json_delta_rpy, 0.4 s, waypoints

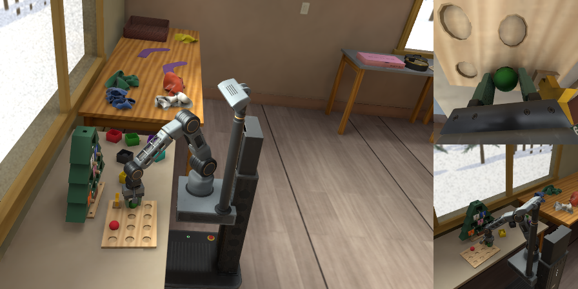R 395 242 36, 0 0 -100, 92 38 0, 47. Base. Camera 221 1678 1261, -11 -85 -51, -99 5 13

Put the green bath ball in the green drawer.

{"arm": {"position": {"x": 0.0, "y": -0.1, "z": 0.1}, "rotation": {"roll": -0.2, "pitch": 0.0, "yaw": 0.1}, "grip": 0.45}, "base": {"forward": 0.1, "left": 0.0, "turn_left": 0.0}}
